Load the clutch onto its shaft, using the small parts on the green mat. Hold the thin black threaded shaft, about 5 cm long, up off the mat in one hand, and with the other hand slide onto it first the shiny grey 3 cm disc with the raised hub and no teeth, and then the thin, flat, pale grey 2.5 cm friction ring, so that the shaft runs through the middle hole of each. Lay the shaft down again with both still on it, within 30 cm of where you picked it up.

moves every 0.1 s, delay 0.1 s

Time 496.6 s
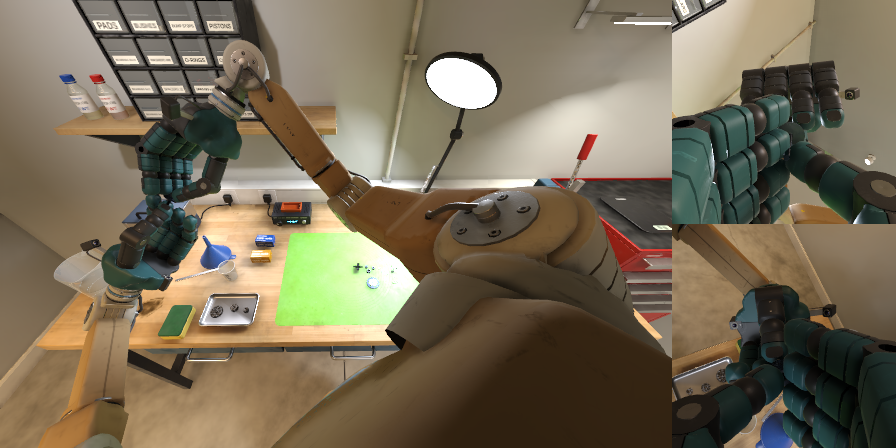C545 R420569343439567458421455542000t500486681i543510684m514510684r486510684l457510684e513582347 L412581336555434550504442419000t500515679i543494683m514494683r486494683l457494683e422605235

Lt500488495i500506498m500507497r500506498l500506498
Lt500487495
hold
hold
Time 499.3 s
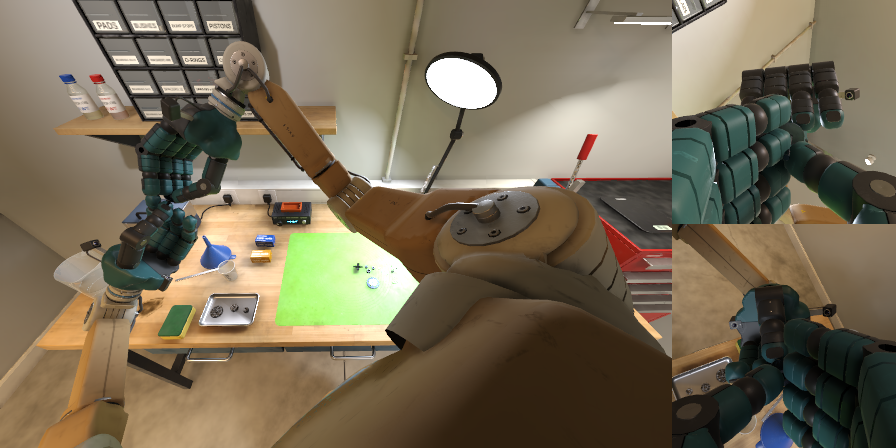C545 R420569343439567458421455542000t500486681i543510683m514510683r486510683l457510683e513582346 L412581336555434550504442419000t500514679i543495683m514495683r486495683l457495683e422605235

hold
hold
hold
R499498497
R499498498
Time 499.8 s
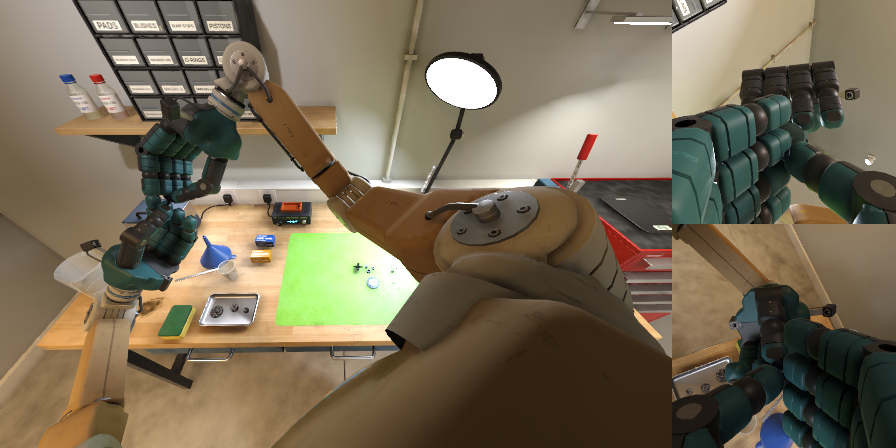C545 R420569343439567458421455542000t500486681i543510683m514510683r486510683l457510683e513582346 L412581336555434550504442419000t500514679i543495683m514495683r486495683l457495683e422605235

R499499498
hold
R500500498
hold
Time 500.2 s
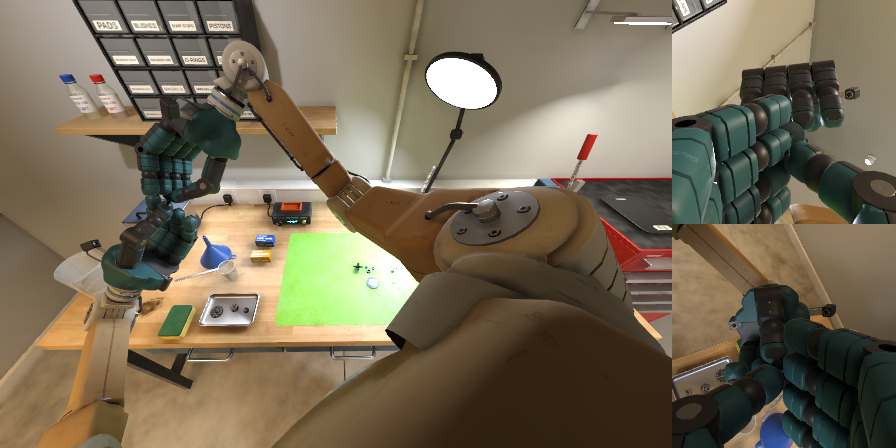C545 R420569343439567458421455542000t500486681i543510683m514510683r486510683l457510683e513582346 L412581336555434550504442419000t500514679i543495683m514495683r486495683l457495683e422605235

R501499497
R500499496
hold
R499498497
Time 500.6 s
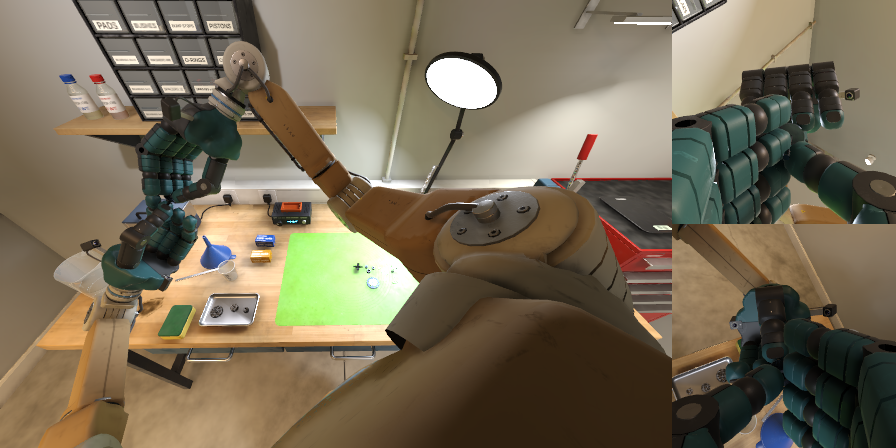C545 R420569343439567458421455542000t500486681i543510683m514510683r486510683l457510683e513583346 L412581336555434550504442419000t500514679i543495683m514495683r486495683l457495683e422605235

hold
R499498497
R498498498
R498499499
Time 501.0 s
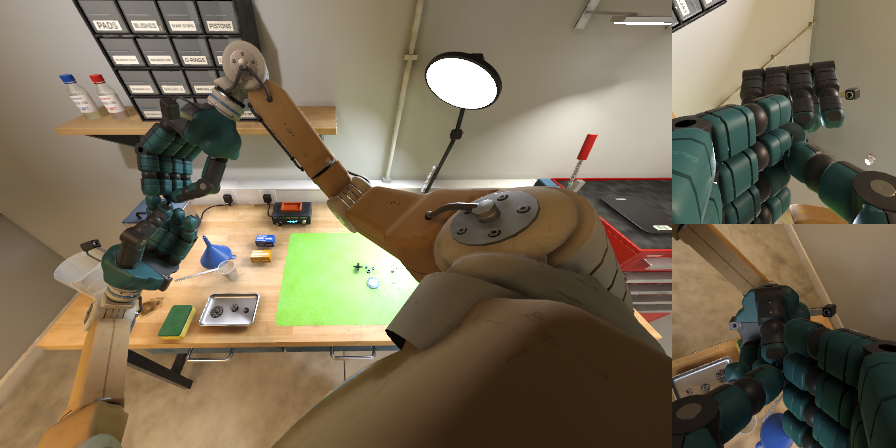C545 R420569343439568458421455542000t500486681i543510683m514510683r486510683l457510683e513582346 L412581336555434550504442419000t500514679i543495683m514495683r486495683l457495683e422605235

hold
R500500498
R501501498
R501500497
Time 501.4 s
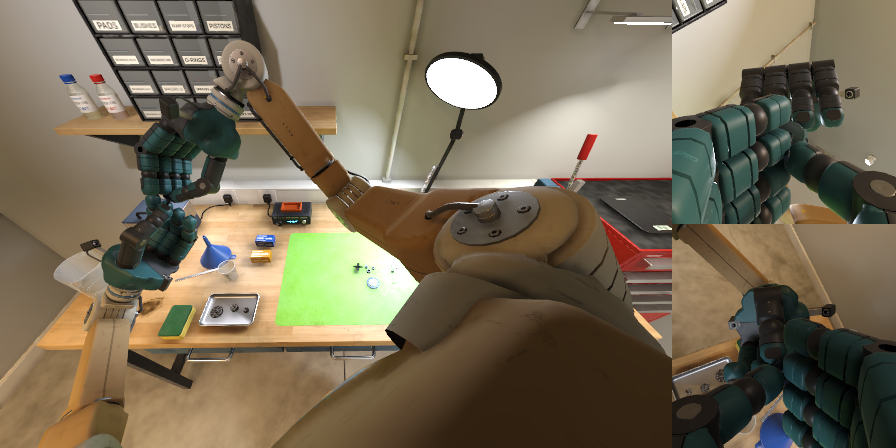C545 R420569343439568458421455542000t500486681i543510683m514510683r486510683l457510683e513582346 L412581336555434550504442419000t500514679i543495683m514495683r486495683l457495683e422605235

R501499496
hold
R499499497
hold
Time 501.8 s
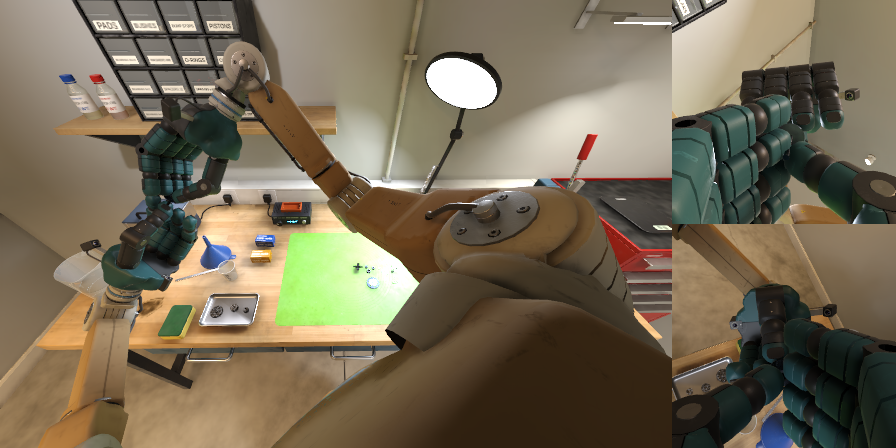C545 R420569343439567458421455542000t500486681i543510683m514510683r486510683l457510683e513583346 L412581336555434550504442419000t500514679i543495683m514495683r486495683l457495683e422605235

R499498498
hold
hold
hold
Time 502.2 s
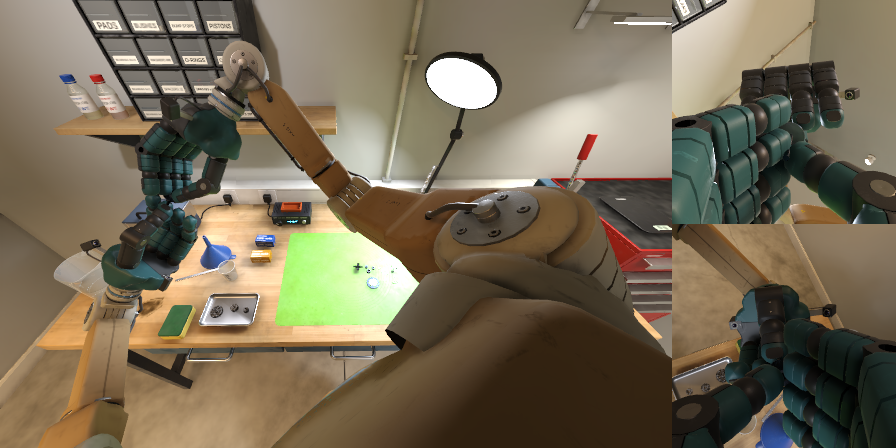C545 R420569343439567458421455542000t500486681i543510683m514510683r486510683l457510683e513582346 L412581336555434550504442419000t500514679i543495683m514495683r486495683l457495683e422605235

R501498498 Lt500489496m500509496
R502497499
R501497499
Lt500493498i500503499m500507497r500503499l500503499
Lt500498499i500501499m500505497r500501499l500501499
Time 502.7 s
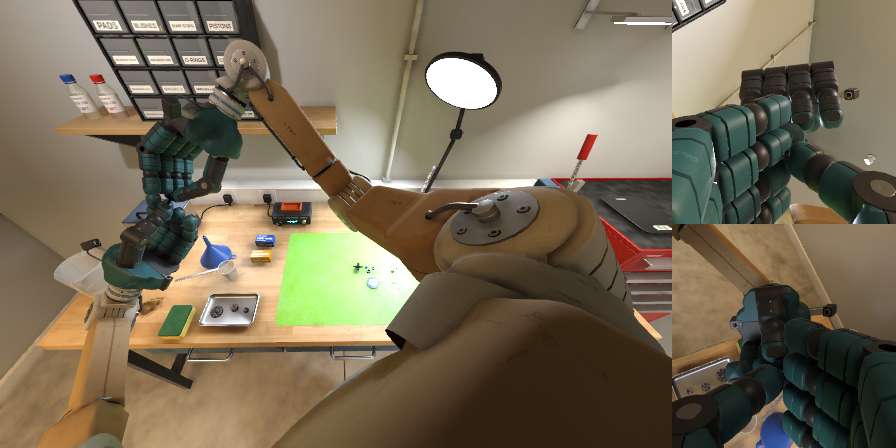C545 R421569343439567458421455542000t500486681i543510683m514510683r486510683l457510683e513582347 L412581336555434550504442419000t500514679i543495683m514495683r486495683l457495683e422605236

hold
Lt500497499
Lm500505498
R500499497
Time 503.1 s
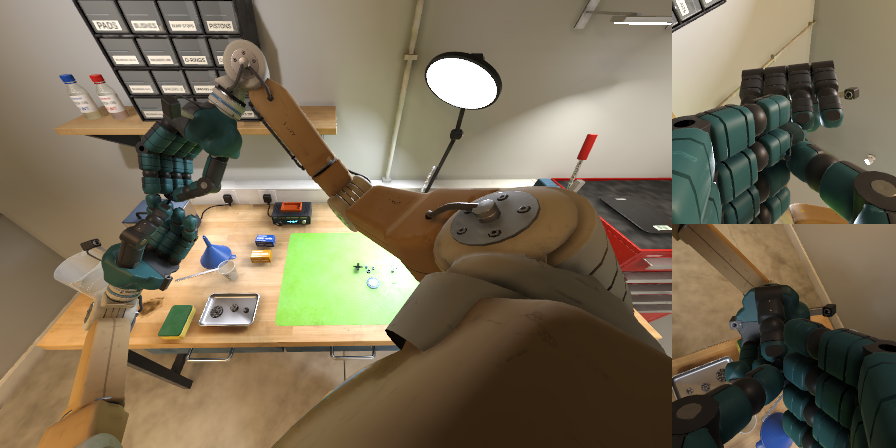C545 R421569343439567458421455542000t500486681i543510683m514510683r486510683l457510683e513582347 L412581336555434550504442419000t500515679i543494682m514494682r486494682l457494682e422605235

hold
hold
hold
hold
R499499498
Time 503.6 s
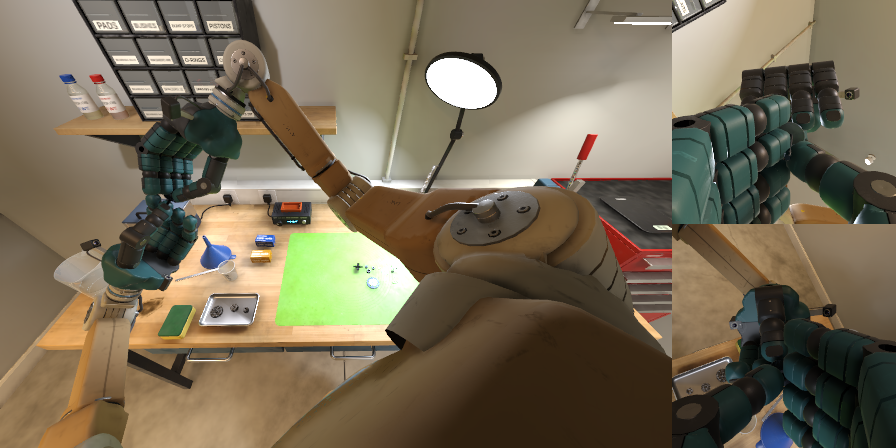C545 R420569343439567458421455542000t500486681i543510683m514510683r486510683l457510683e513582347 L412581336555434550504442419000t500515679i543494682m514494682r486494682l457494682e422605235

hold
Lt500495499i500502500
Lt500494498i500503499m500506497r500503499l500503499
R501498497 Lt500492497
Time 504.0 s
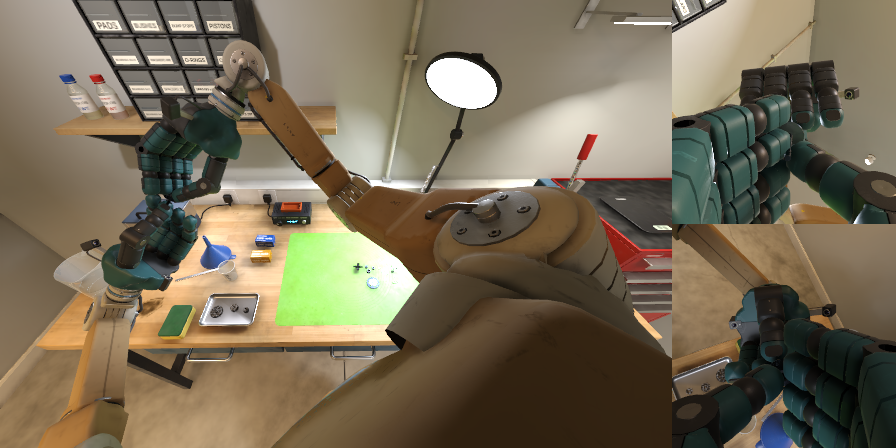C545 R420569343439567458421455542000t500486681i543510683m514510683r486510683l457510683e513582347 L412581336555434550504442419000t500515679i543494682m514494682r486494682l457494682e422605235

R501498496 Lt500491497i500504499m500507497r500504499l500504499
R500499497 Lt500492497
Lt500494498i500503499m500506497r500503499l500503499
Lt500493498
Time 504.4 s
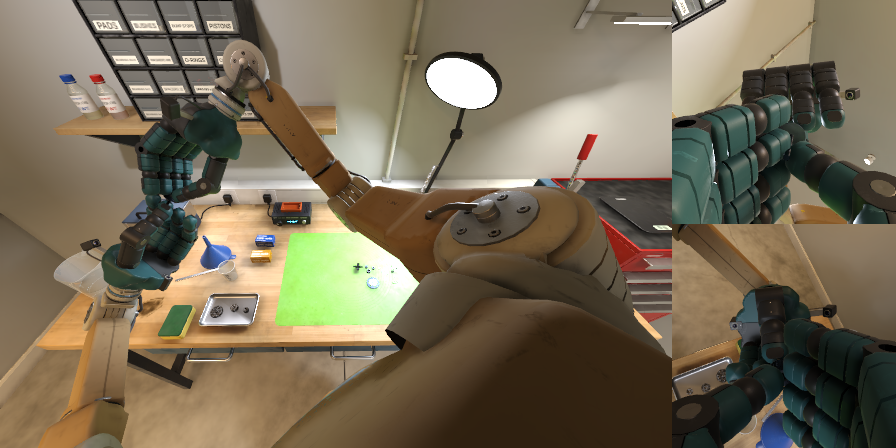C545 R420569343439567458421455542000t500486681i543510683m514510683r486510683l457510683e513582346 L412581336555434550504442419000t500515679i543495683m514495683r486495683l457495683e422605235

Lt500491496i500504498m500507496r500504498l500504498
R500498498 Lt500489496i500505498m500508496r500505498l500505498
Lt500487495
Lt500488495i500505498m500508496r500505498l500505498
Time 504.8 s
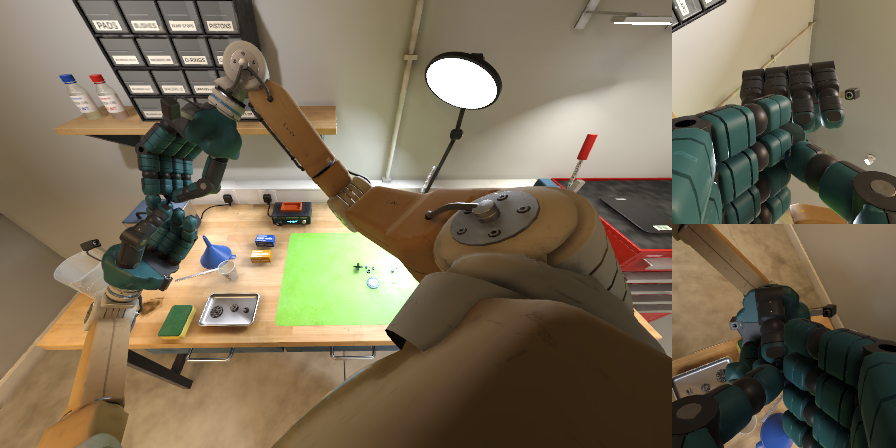C545 R420569343439567458421455542000t500486681i543510683m514510683r486510683l457510683e513582346 L412581336555434550504442419000t500515679i543495683m514495683r486495683l457495683e422605235

R500499498 Lt500490496
Lt500488495
hold
hold
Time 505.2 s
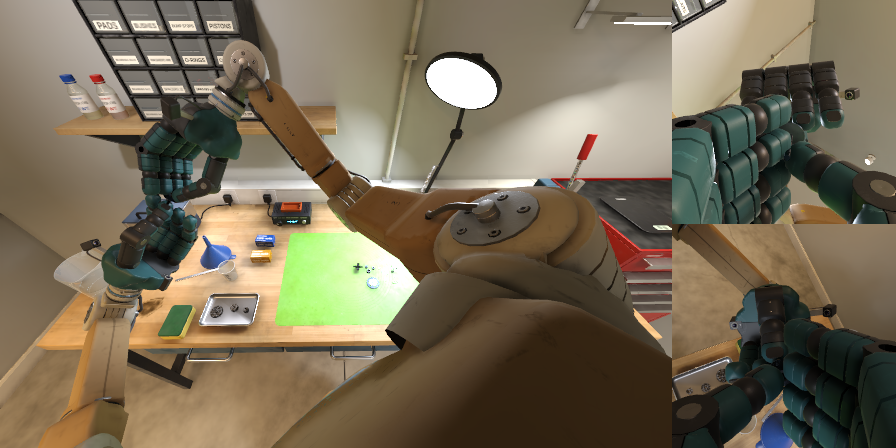C545 R420569343439567458421455542000t500486681i543510683m514510683r486510683l457510683e513582347 L412581336555434550504442419000t500514679i543495683m514495683r486495683l457495683e422605235

R499498498
hold
hold
hold
R501499498
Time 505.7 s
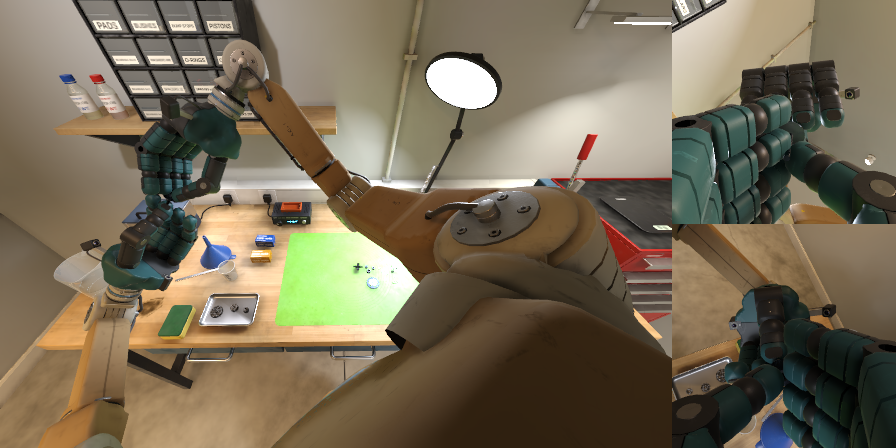C545 R420569343439567458421455542000t500486681i543510683m514510683r486510683l457510683e513582347 L412581336555434550504442419000t500514679i543495683m514495683r486495683l457495683e422605235

hold
Lt500490496i500504498r500504498l500504498
Lt500495498i500502499m500505497r500502499l500502499
Lt500498500i500501500m500504498r500501500l500501500
